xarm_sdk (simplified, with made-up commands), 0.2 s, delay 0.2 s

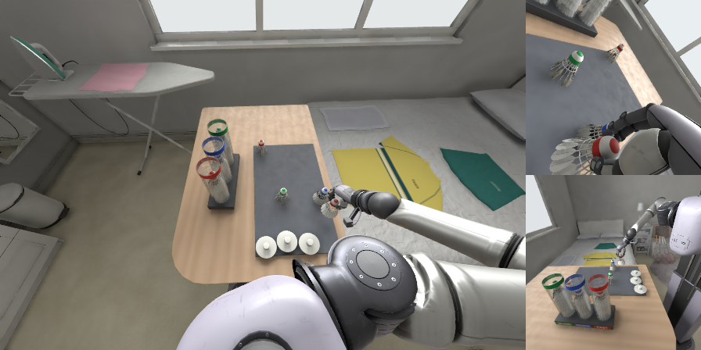R 266 -368 134, 0 0 -100, 100 1 0, 22, tips 13 21 104, 19 56 105, 5 55 105, -9 34 54. Base. Head -21 57. Camera 114 -28 734, 50 -19 -84, -36 -93 0
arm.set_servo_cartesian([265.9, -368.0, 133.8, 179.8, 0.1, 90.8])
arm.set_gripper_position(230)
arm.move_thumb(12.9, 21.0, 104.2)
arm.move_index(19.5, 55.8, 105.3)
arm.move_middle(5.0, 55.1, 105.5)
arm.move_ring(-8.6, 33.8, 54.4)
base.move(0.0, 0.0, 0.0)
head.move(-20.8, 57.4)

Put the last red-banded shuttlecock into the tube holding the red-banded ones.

arm.set_servo_cartesian([319.4, -325.4, 233.2, 179.9, 0.0, 96.2])
arm.set_gripper_position(73)
arm.move_thumb(13.0, 24.2, 103.7)
arm.move_index(19.3, 55.3, 105.2)
arm.move_middle(4.9, 53.8, 105.4)
arm.move_ring(-8.6, 33.8, 53.7)
base.move(-0.3, -0.2, 0.0)
